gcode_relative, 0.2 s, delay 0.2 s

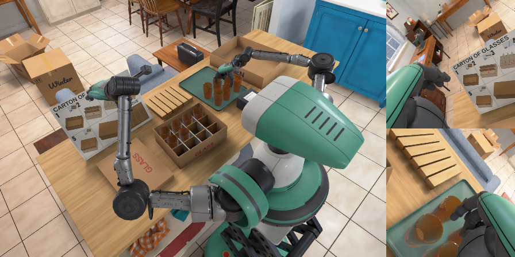R 571 -325 151, 0 0 -100, 92 38 0, 45, tips 15 6 124, 15 88 126, 7 44 74, -10 40 66, -21 39 59. L 525 308 455, 27 4 -96, -95 -17 -27, 96, tips 15 12 123, 21 -106 124, 4 -106 125, -13 -107 122, -28 -104 102. Base. Camera -150 498 1029, 51 -41 -75, -67 -74 -5

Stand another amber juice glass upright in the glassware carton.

T1 G91 G1 X6.6 Y9.2 Z-22.9 A-0.3 B0.4 C0.0 S43.0
T1 M100 (thumb) 0.0 1.9 0.0
T1 M100 (index) 0.1 -1.6 0.0
